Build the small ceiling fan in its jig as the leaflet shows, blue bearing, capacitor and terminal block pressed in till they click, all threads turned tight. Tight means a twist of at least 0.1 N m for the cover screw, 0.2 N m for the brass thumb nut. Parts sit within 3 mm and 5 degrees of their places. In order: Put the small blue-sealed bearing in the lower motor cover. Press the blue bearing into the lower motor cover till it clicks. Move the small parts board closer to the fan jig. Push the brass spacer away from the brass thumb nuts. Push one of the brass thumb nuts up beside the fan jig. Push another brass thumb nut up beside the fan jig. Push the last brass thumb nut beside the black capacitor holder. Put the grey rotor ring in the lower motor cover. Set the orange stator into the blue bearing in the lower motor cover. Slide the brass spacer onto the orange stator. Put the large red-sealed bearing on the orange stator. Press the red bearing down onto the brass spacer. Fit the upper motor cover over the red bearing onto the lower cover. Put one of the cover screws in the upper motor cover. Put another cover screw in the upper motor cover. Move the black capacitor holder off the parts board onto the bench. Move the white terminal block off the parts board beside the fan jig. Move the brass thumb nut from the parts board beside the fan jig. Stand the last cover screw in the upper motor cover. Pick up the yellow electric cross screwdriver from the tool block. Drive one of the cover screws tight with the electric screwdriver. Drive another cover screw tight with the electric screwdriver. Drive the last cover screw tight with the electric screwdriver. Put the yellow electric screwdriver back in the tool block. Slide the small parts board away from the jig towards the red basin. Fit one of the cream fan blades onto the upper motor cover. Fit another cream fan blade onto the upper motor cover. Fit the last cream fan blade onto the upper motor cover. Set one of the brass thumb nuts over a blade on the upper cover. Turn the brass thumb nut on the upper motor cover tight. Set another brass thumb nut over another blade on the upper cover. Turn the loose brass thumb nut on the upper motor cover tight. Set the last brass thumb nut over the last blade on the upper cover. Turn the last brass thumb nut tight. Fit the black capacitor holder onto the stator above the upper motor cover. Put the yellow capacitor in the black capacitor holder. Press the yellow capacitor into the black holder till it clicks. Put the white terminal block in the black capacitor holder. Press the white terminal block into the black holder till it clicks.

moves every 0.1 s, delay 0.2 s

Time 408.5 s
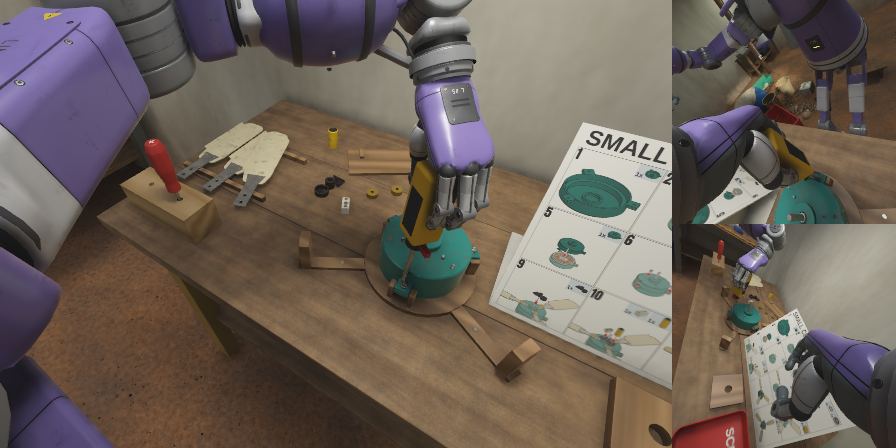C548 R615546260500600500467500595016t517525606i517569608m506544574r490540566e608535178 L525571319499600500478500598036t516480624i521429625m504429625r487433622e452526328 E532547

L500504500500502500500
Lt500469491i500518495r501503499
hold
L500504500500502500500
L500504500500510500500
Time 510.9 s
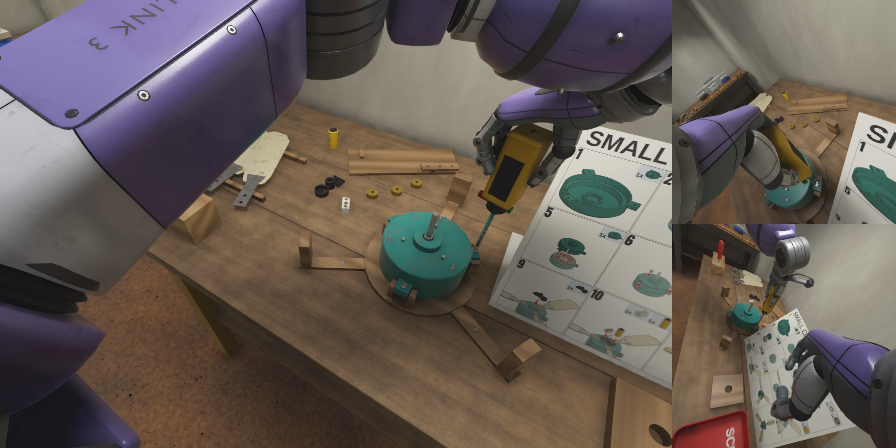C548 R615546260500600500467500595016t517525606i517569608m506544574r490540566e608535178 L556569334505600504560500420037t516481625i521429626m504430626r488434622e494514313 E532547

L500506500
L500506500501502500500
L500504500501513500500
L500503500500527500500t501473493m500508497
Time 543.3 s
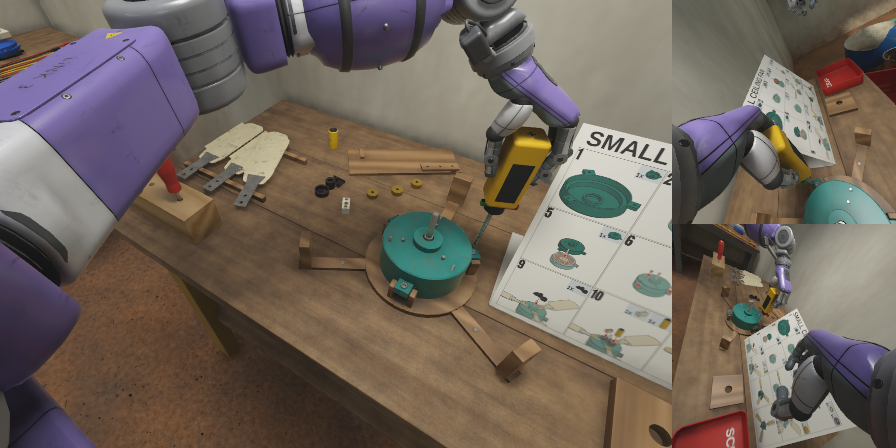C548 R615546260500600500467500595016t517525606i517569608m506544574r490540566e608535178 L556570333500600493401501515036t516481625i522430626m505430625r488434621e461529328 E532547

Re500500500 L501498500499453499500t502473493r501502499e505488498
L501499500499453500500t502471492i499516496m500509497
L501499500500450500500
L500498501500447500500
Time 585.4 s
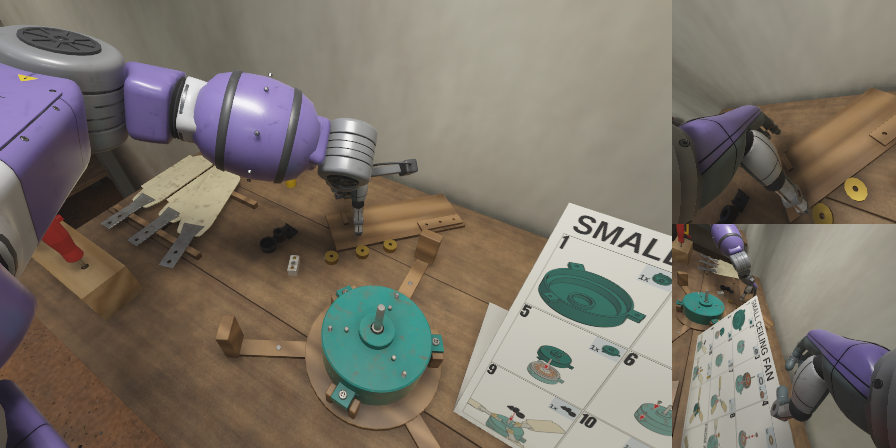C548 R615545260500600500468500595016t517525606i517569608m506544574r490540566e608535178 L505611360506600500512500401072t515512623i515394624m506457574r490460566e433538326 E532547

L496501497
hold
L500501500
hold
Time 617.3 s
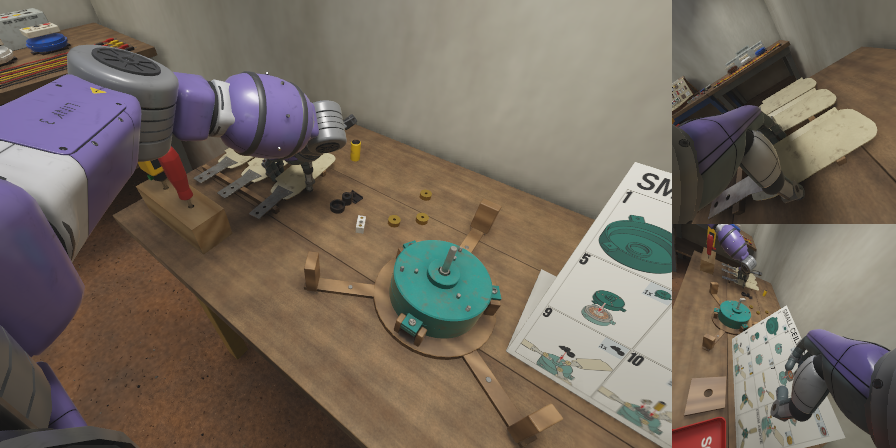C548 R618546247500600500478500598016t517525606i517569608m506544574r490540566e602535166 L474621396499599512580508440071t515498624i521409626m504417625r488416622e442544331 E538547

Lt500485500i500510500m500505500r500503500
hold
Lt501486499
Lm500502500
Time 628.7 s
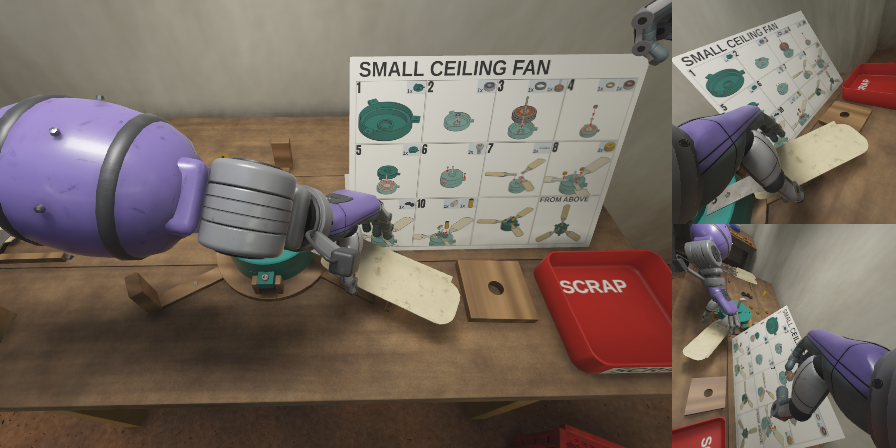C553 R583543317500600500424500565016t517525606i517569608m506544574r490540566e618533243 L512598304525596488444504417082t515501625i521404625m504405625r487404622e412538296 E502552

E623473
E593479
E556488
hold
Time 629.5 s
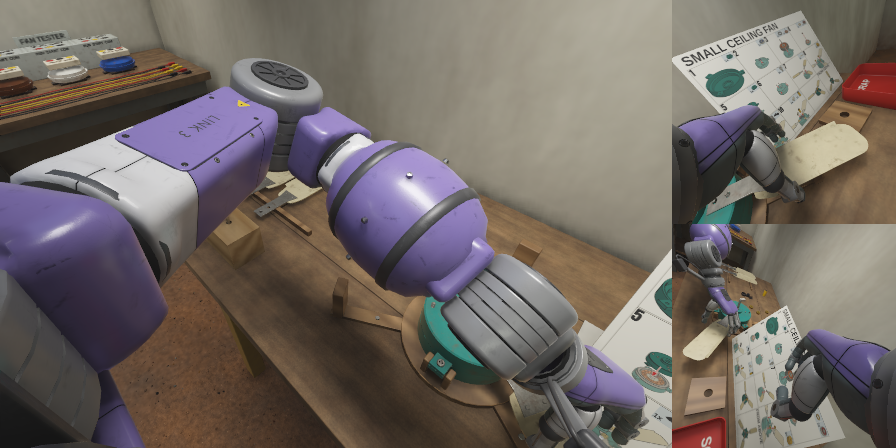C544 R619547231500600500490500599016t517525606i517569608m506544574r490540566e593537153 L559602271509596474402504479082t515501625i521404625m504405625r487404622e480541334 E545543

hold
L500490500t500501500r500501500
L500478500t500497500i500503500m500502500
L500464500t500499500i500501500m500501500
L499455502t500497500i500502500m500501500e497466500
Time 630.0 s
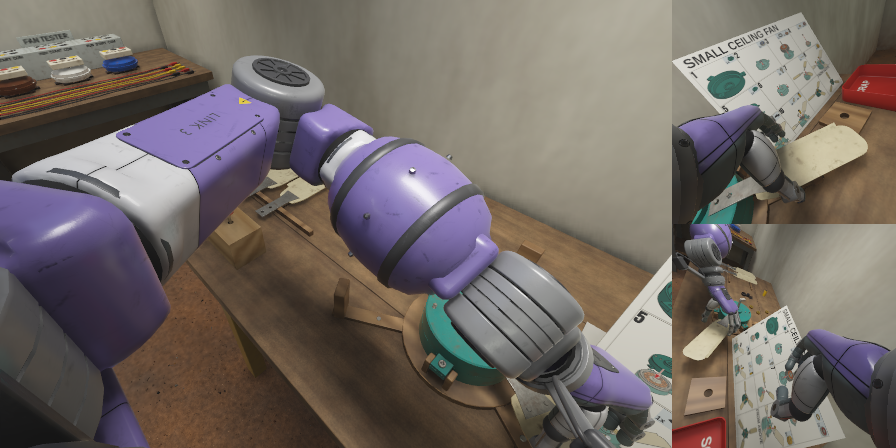C544 R619547230500600500490500600016t517525606i517569608m506544574r490540566e593537153 L559599271510596474402504479082t515502625i521404625m504405625r487404622e481541334 E546543

L495452510501496501500t500501500i500499500e488461502
L488458519501491501500
L481476531500486501500
L477496538500483502500
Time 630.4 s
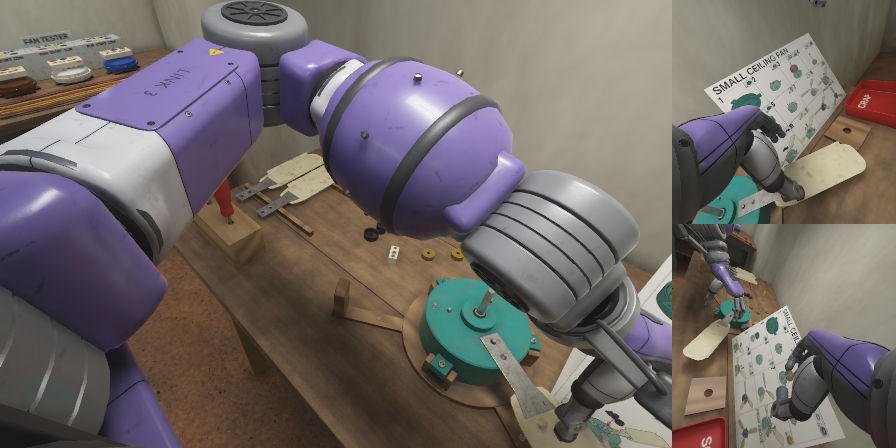C544 R619548231500600500490500600016t517525606i517569608m506544574r490540566e593537153 L558582274510596475403504475079t515500625i521406625m504406625r487405622e478529335 E546543

L476506542501482502500e464504504
L475509544502481502500e462503503
L474510544501481502500e463504500
L475510543501481502500
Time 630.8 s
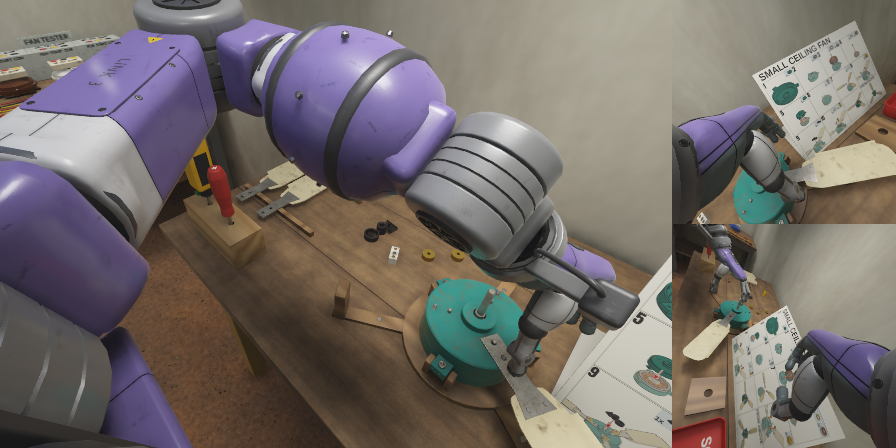C544 R619548230500600500490500600016t517525606i517569608m506544574r490540566e593537152 L549580290514597479412502453080t515501625i521405625m504406625r487405622e464526336 E546543

L474512542501481502500
L475511543502481502500
L475510542501481502500
L475511542501482502500
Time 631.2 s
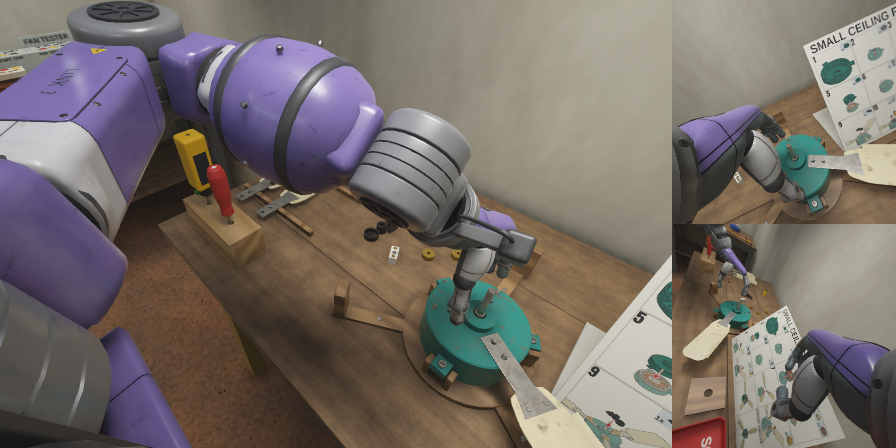C544 R619547230500600500490500600016t517525606i517569608m506544574r490540566e593537152 L538584308517597484428501430080t515501625i521405625m504406625r487405622e449529336 E546543

L475511543501481502500e476502494
L475511543502481502500
L476510543502481502500
L476510542501481502500
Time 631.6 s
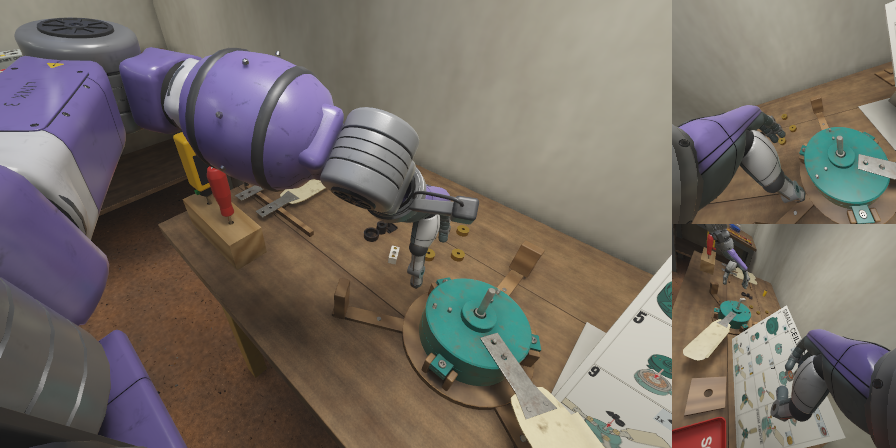C544 R619547230500600500490500600016t517525606i517569608m506544574r490540566e593537152 L528588326518598490450500413080t515501625i521405625m504406625r487405622e437531334 E546543

L475510543501481502500
L475510542501481502500
L475511543501481502500
L476511543502481502500
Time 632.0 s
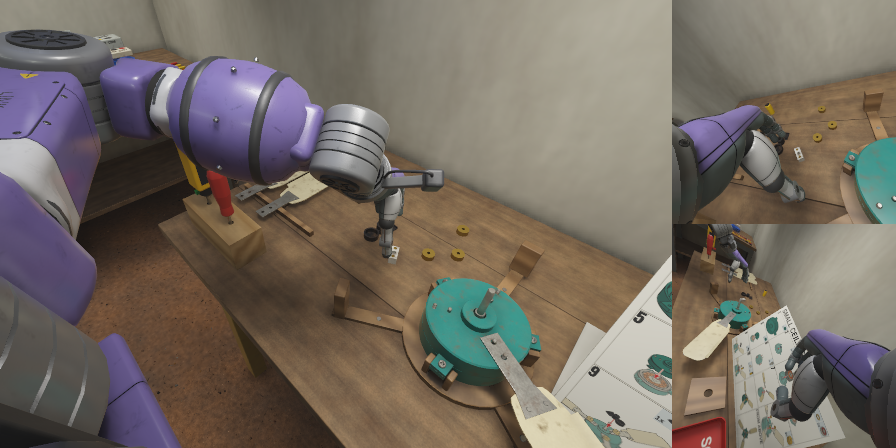C544 R619547230500600500490500600016t517525606i517569608m506544574r490540566e593537152 L518593344517599496475501403080t515501625i521405625m504406625r487405622e430533332 E546543

L476510543502481502500e500498500
L476510542501481502500
L476510543501481502500
L475511543501481502500
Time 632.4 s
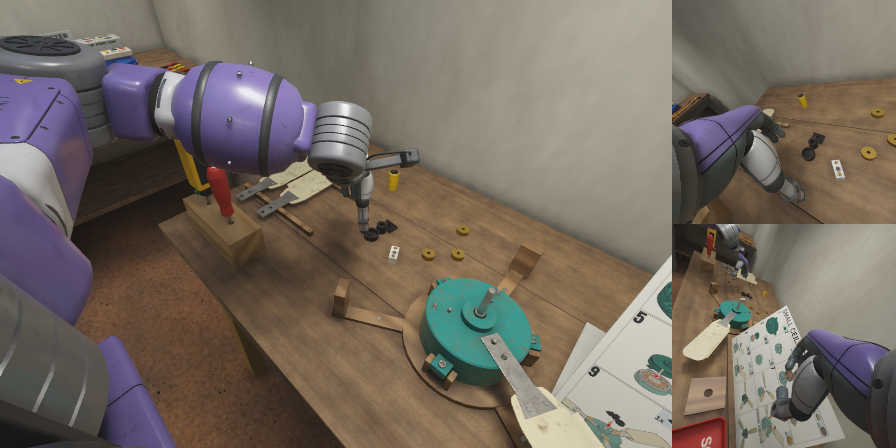C544 R619547230500600500490500600016t517525606i517569608m506544574r490540566e593537153 L508597363514599502502502400080t515501625i521405625m504406625r487405622e428534331 E546543

L476510542502482502500
L476510542502481502500
L476511543502481502500
L477510542501482502500e517501506
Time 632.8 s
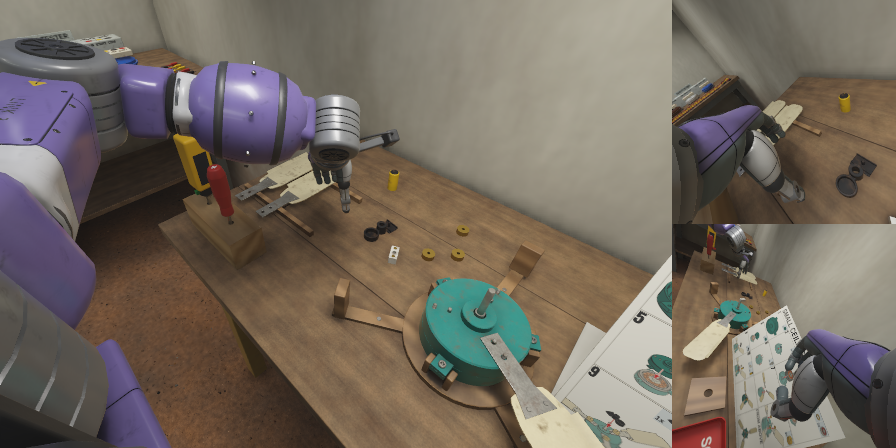C544 R619547230500600500490500600016t517525606i517569608m506544574r490540566e593537153 L498601381510599507529503404080t515501625i521405625m504406625r487405622e430535332 E546543

L475511543501481502500e521502507
L476510543502481502500e523504506
L477512541502482502500e528508507
L480513537502484501500e531509507
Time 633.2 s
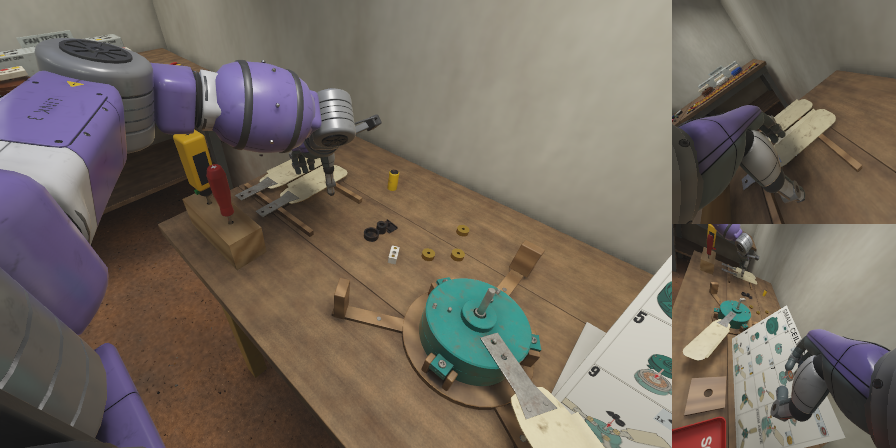C544 R619547230500600500490500600016t517525606i517569608m506544574r490540566e593537153 L488606400505599510554505416080t515501625i521405625m504406625r487405622e437536334 E546543

L487517524501489501500
L494518512
L499512503
L500504500501500500500
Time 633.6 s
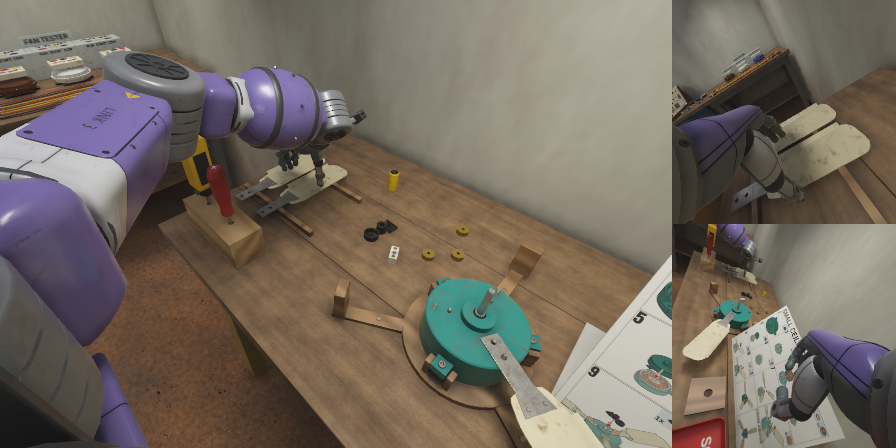C544 R619547230500600500490500600016t517525606i517569608m506544574r490540566e593537152 L481612413502599512569507428080t515501625i521405625m504406625r487405622e448540336 E546543

hold
hold
L500500500
hold
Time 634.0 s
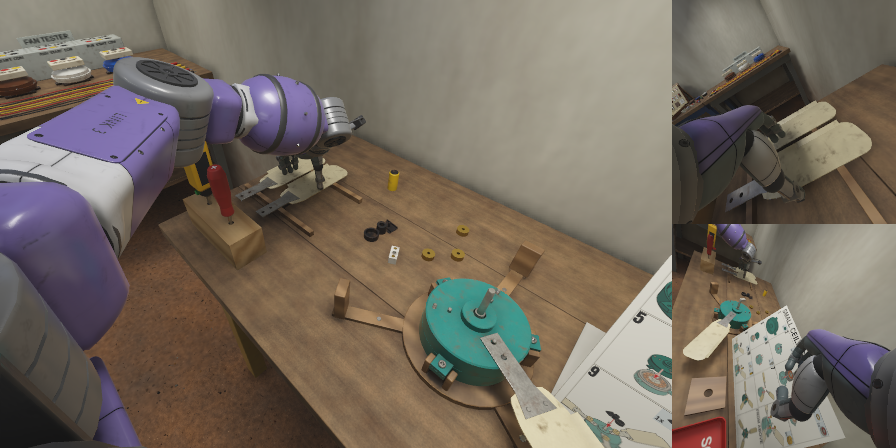C544 R619547230500600500490500600016t517525606i517569608m506544574r490540566e593537152 L481614413502599513569508428080t515501625i521405625m504406625r487405622e450542336 E546543

hold
L500507500
L499513499
L499515499
L500513499500499500500
L500511499
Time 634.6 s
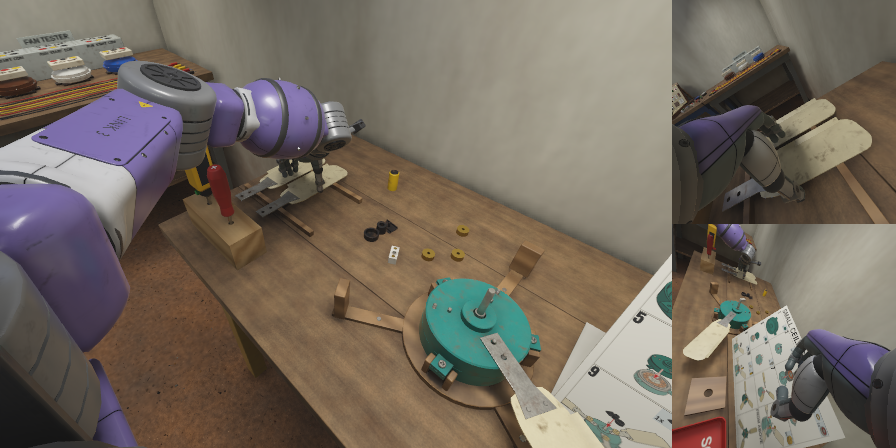C544 R619547230500600500490500600016t517525606i517569608m506544574r490540566e593537153 L481617413501599512569508428080t515501625i521405625m504406625r487405622e450543336 E546543

L500510500
L500508500
L502505499t500499500i500503500r500502500
Li500501500r500503500
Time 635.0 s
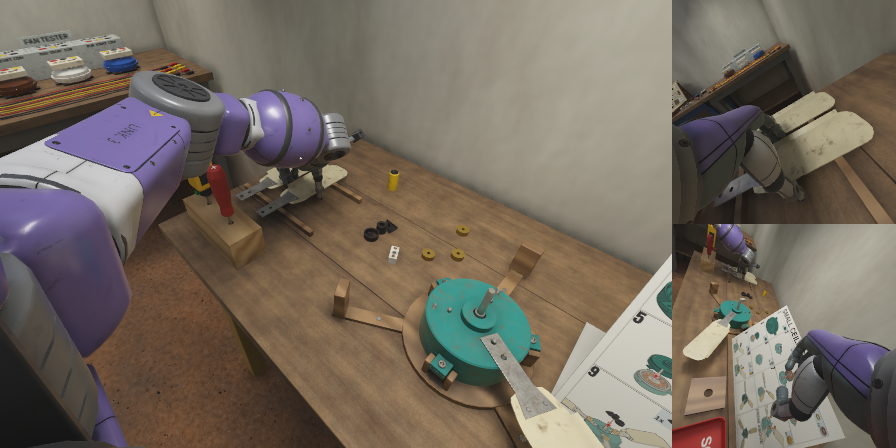C544 R619547230500600500490500600016t517525606i517569608m506544574r490540566e593537153 L480622413501599512570508429080t515501625i521405625m504406625r487405622e452546336 E546543

L499501500t500495500i500504500m500502500r500506500
Lt500491501i500505501m500504500r500505500
L499500501t500487501i500508501m500505500r500504500
Lt500488500i500508500m500506500r500504500
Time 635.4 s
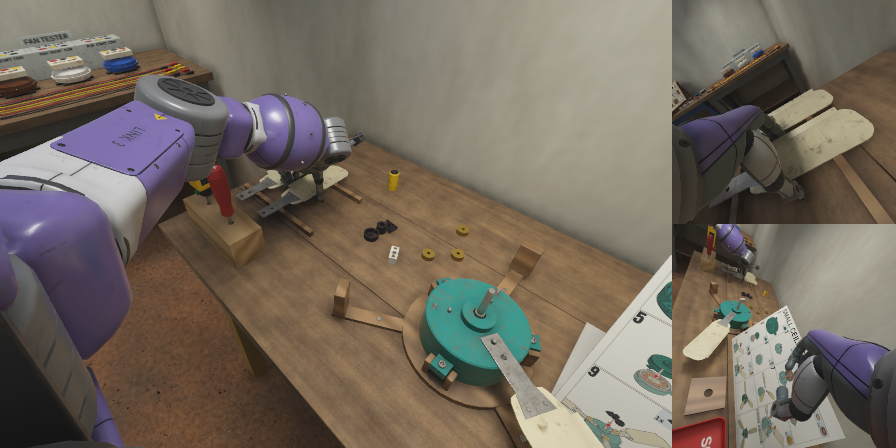C544 R619547230500600500490500600016t517525606i517569608m506544574r490540566e593537153 L481623412501599513570508429077t515499625i521407625m504406625r487408622e452546336 E546543

hold
Lt500491499i500507500m500503500r500502500
Lt501489499i500509500m500503500r500502500
Lt501488499m500504500
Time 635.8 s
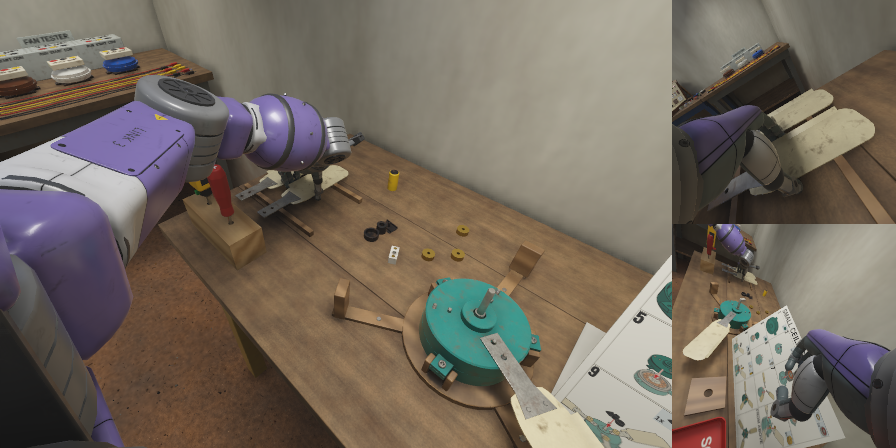C544 R619547230500600500490500600016t517525606i517569608m506544574r490540566e593537152 L481623413501599512570508429065t515492625i521411626m504413625r487412622e452546336 E546543

Lt501488499i500511500m500504500
Lt500487499m500504500r500502500
L500499500
L500495500m500502499
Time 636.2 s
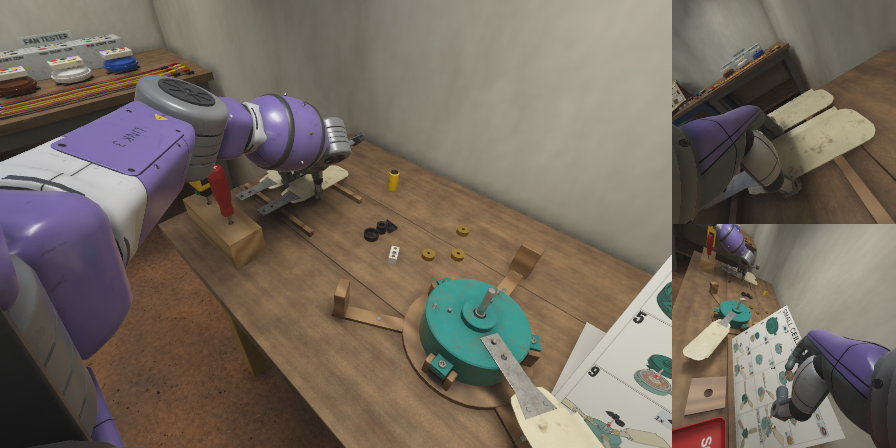C544 R619547230500600500490500600016t517525606i517569608m506544574r490540566e593537152 L481623413501599512570508429062t515491625i521412625m504416625r487413622e452546336 E546543

L500489500
L500478500
L500467499500501500500t502487499i499511500r500502500
L500459497500504500500
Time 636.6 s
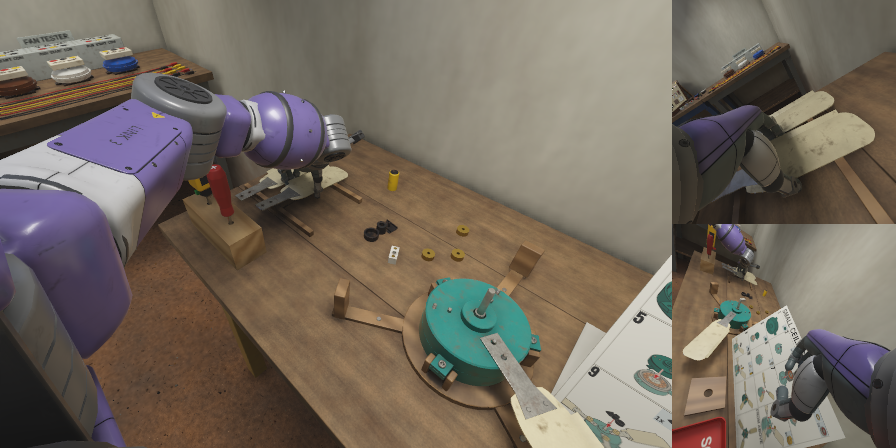C544 R619547230500600500490500600016t517525606i517569608m506544574r490540566e593537152 L481621413501599512570508429061t514491625i522412625m504417625r487414622e452545336 E546543

L502458494500509500500e477478498
L504471488499516500500r500502500
L505487483499523500500
L506497479500529500500
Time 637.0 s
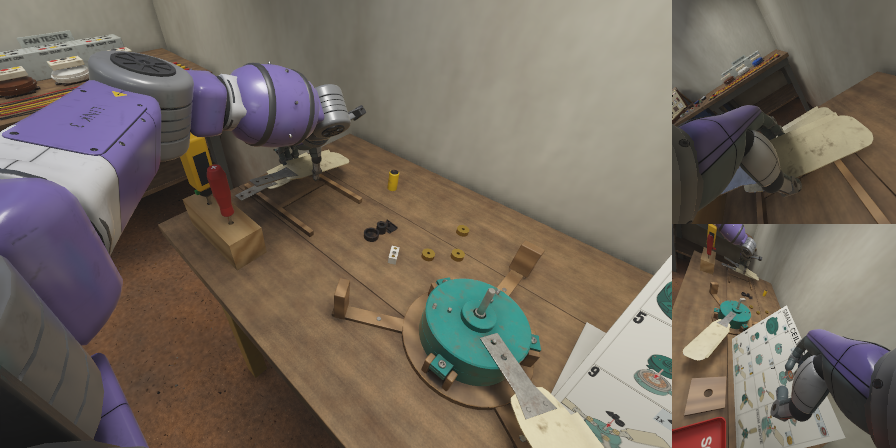C544 R619547230500600500490500600016t517525606i517569608m506544574r490540566e593537152 L481606411502599513565508425061t515490624i521412625m504418625r487416622e444538336 E546543

L507498476500534499500r500502500
L507498474500535499500
L507498474500535499500
L508498475499535500500
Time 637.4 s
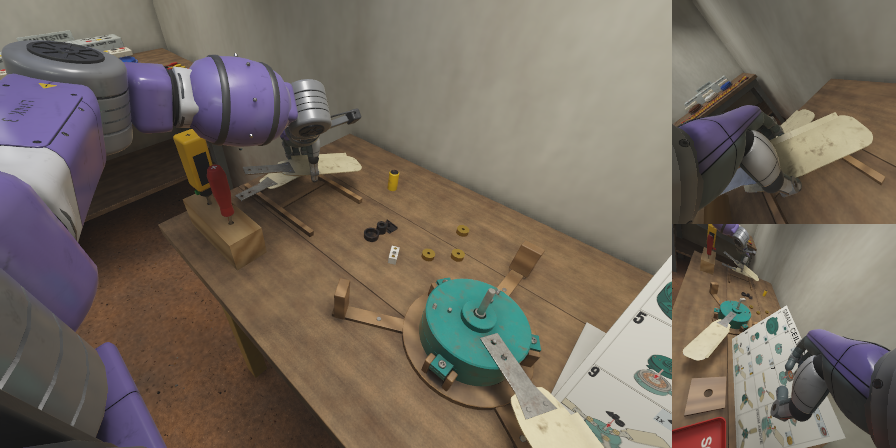C544 R619547230500600500490500600016t517525606i517569608m506544574r490540566e593537152 L484603403507599511531508405061t515490624i521412625m504418625r487417622e429536332 E546543

L508499476499535500500
L508498475500536499500
L508498475500534499500
L508498475499534500500
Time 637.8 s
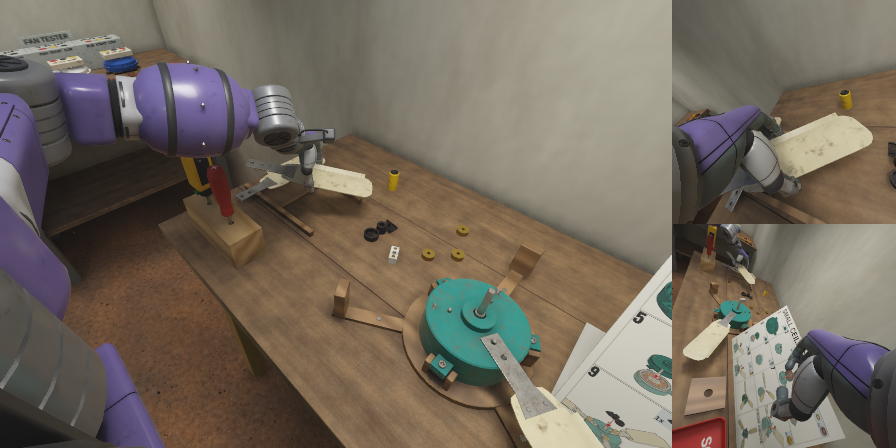C544 R619547230500600500490500600016t517525606i517569608m506544574r490540566e593537152 L487602392511599506481508402061t515491624i521412625m504418625r487418622e416536325 E546543

L509499475499535500500
L509498475499536499500
L508498476499535499500
L509497476499536499500
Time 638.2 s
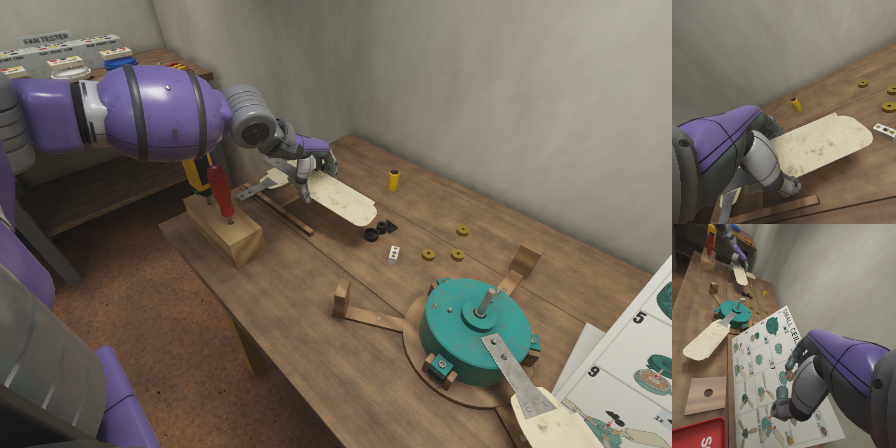C544 R619547230500600500490500600016t517525606i517569608m506544574r490540566e593537152 L490601381512599500436508423061t515491624i521412625m504418625r487418622e410536321 E546543

L510498475499536499500
L510498475499536500500
L510498475499536500500
L509497475499535500500
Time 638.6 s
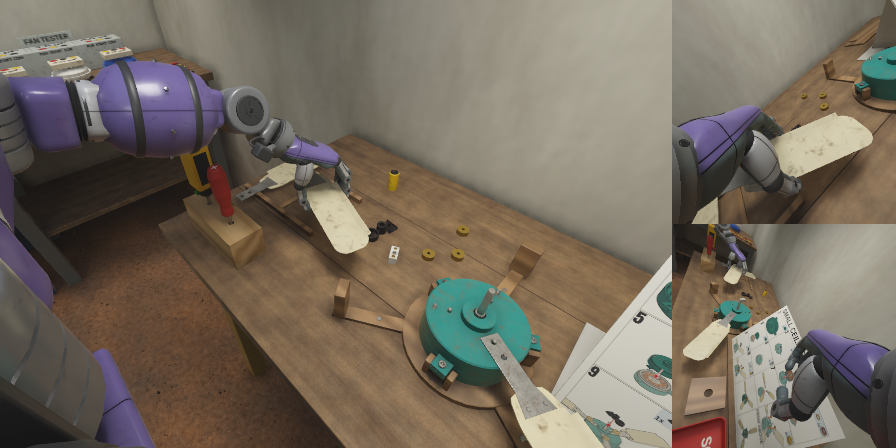C544 R619547230500600500490500600016t517525606i517569608m506544574r490540566e593537152 L493600371511599494407508464061t515490624i521412625m504418625r487418622e410536321 E546543

L509498474499535500500e517498513
L509498474500535500500e521497514
L510497475500535500500e523496514
L510498474499535500500e525498514
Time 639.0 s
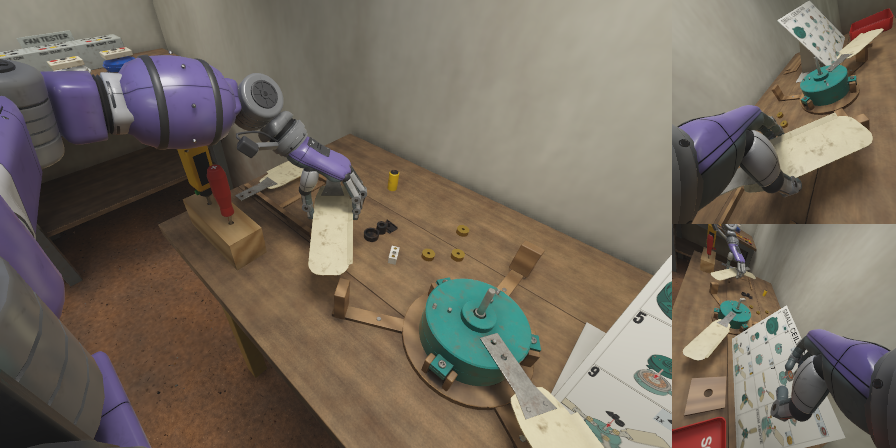C544 R619547230500600500490500600016t517525606i517569608m506544574r490540566e593537152 L496600360506599489401508514061t515490624i521412625m504418625r487418622e416536325 E546543

L510498475499535500500e526498513
L509498475500535500500e528499513
L509497474500535500500e527498511
L509498473500536500500r500502499e530497511
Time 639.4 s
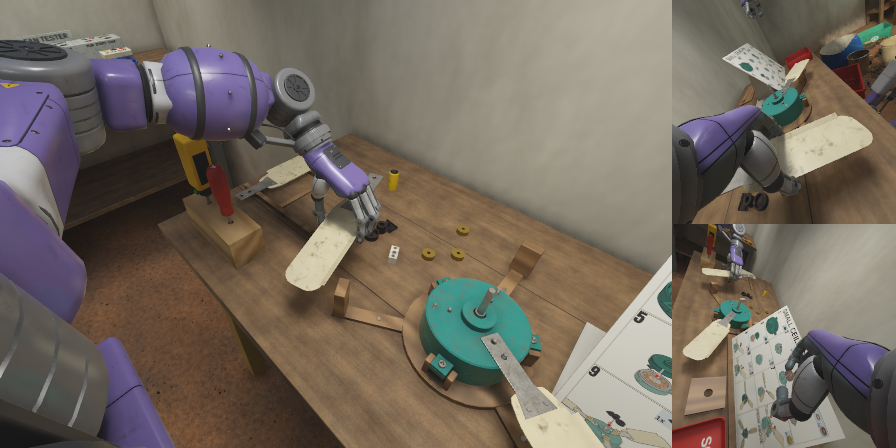C544 R619547230500600500490500600016t517525606i517569608m506544574r490540566e593537153 L500598349500599487420508560061t515490624i521412625m504418625r487418622e426535330 E546543

L509498474500535501500
L509498475500534501500
L509499474499535501500
L509498476499532500500
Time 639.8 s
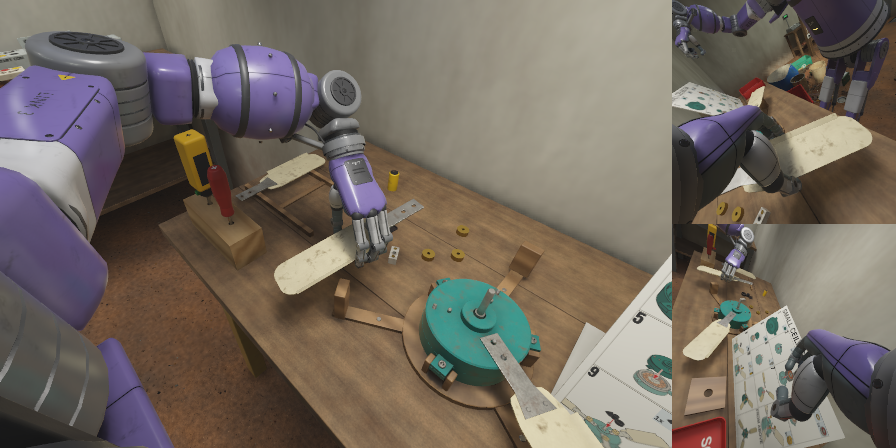C544 R619548231500600500490500600016t517525606i517569608m506544574r490540566e593537152 L503598338494599489459508591060t515491624i521412625m504418625r487419621e438534335 E546543

L508498477500530500500e526496504
L506498481500525500500
L505499485500519500500
L503505490500512500500
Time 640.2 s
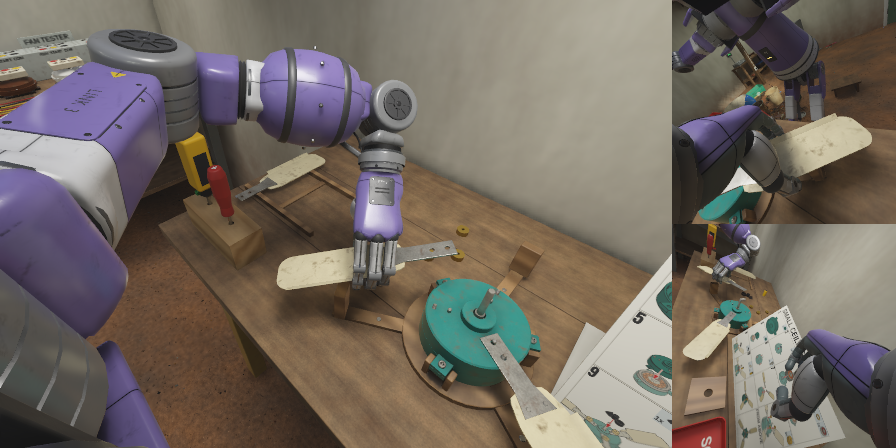C544 R619548230500600500490500600016t517525606i517569608m506544574r490540566e593537152 L506597328489599493506508599060t515491624i521412625m504418625r487419621e450534337 E546543

L502512495500507500500
hold
L500503500
hold
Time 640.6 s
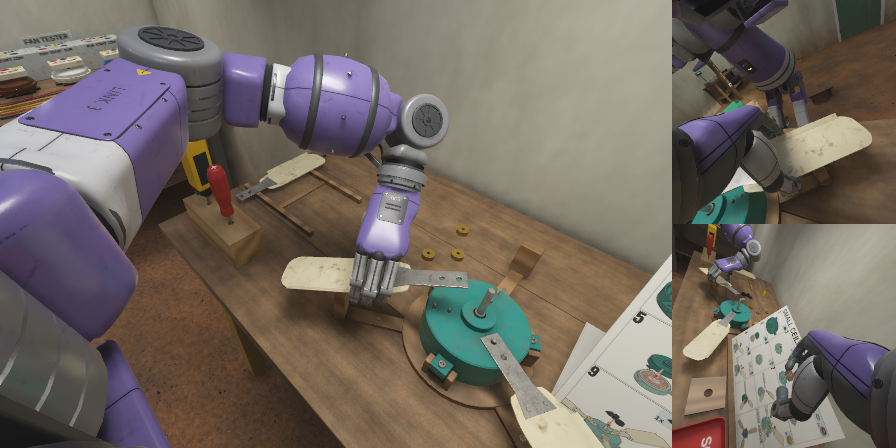C544 R619547230500600500490500600016t517525606i517569608m506544574r490540566e593537153 L508599323488599495527508596060t515491624i521412625m504418625r487419621e456535337 E546543

hold
hold
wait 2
L501502500501500503500
L501504500502501505500
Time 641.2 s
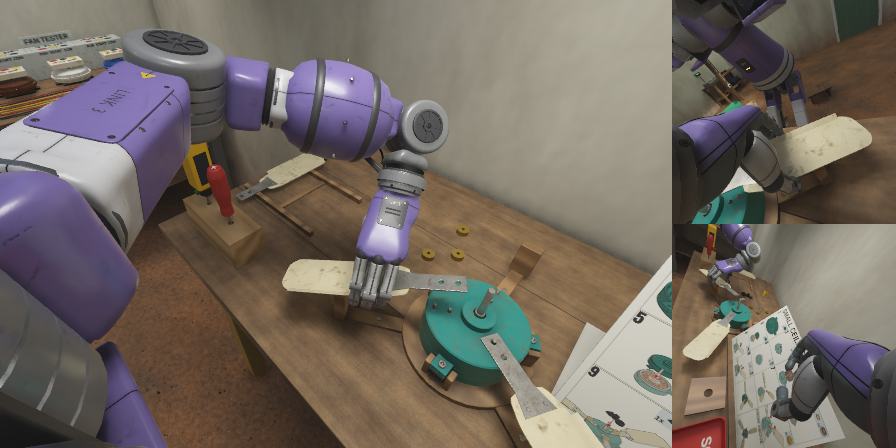C544 R619547230500600500490500600016t517525606i517569608m506544574r490540566e593537152 L508600323488599495527508596060t515491624i521412625m504418625r487419621e456535337 E546543

L501505500503501506500
L501505500503501506500
L501506500503501506500
L501506500504502506500
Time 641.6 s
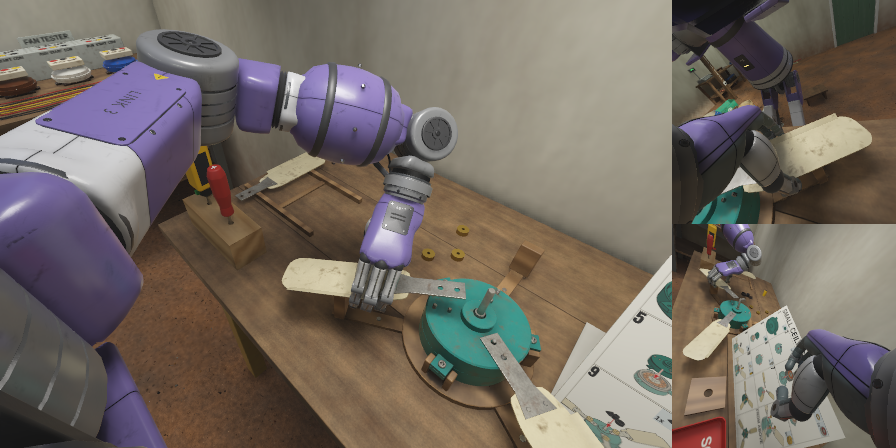C544 R619547230500600500490500600016t517525606i517569608m506544574r490540566e593537152 L508602324481598498527507596060t515491624i521412625m504418625r487419621e459535337 E546543

L501506500504501506500
L501505500503501506500
L500506500502501504500e511499500
L500507500501501502500
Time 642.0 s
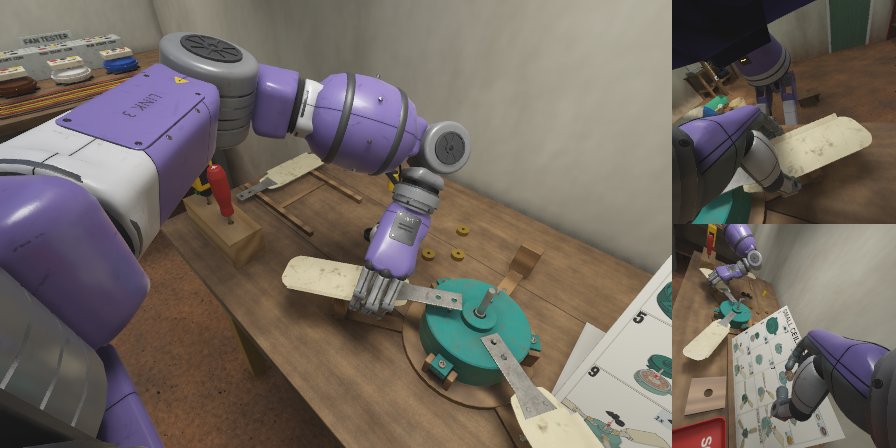C544 R619547230500600500490500600016t517525606i517569608m506544574r490540566e593537153 L508604324473596504528504596060t515491624i521412625m504418625r487419621e464536337 E546543

L500507500500500501500
L500506500
L500507500
L501506500
